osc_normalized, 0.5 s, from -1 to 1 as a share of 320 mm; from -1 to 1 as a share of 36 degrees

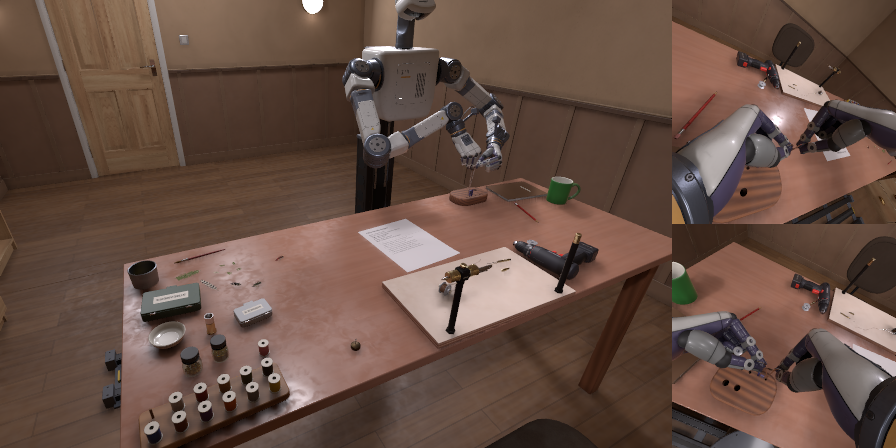R 423 94 166, -14 30 -94, 99 -1 -15, 0, tips 13 41 124, 17 49 125, 6 44 64, -10 41 57, -22 41 51. L 421 134 162, -7 -92 -38, -99 1 15, 0, tips 10 -43 124, 18 -46 124, 6 -45 63, -10 -42 57, -22 -42 51. Base. Camera 1434 -1004 660, -79 40 -47, 45 89 1

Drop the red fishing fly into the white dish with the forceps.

[0.148, 0.013, 0.100, 0.024, -0.058, -0.001, 0.99, 0.000, 0.001, -0.002, -0.001, 0.001, -0.001, 0.000, 0.000, 0.000, -0.003, 0.003, -0.003, 0.000, 0.000, 0.000, 0.148, 0.081, 0.102, 0.025, -0.063, 0.005, 1.00, 0.000, 0.000, 0.000, 0.000, 0.000, 0.000, 0.000, 0.000, 0.000, 0.000, 0.000, 0.000, 0.000, 0.000, 0.000, 0.000, 0.000, 0.000]
